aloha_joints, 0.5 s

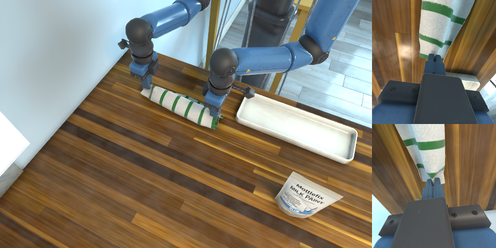R joints -4 -7 114 0 -108 -96, 389 -194 52, 0 0 -100, 98 17 0, 5. L joints -30 -7 115 0 -107 -51, 345 64 52, 0 0 -100, -99 -16 0, 4. Torso joints 831. Base. Camera 835 305 797, -44 -33 -84, -60 80 1
[-0.520, -0.127, 2.003, 0.001, -1.874, -0.885, 0.04, -0.073, -0.115, 1.993, -0.004, -1.878, -1.672, 0.05, 0.831, 0.000, 0.000, 0.000]

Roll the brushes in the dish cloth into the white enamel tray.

[-0.409, -0.183, 2.238, -0.067, -1.944, -1.071, 0.00, -0.235, -0.138, 2.202, -0.019, -1.943, -1.461, 0.03, 0.831, 0.000, 0.000, 0.000]
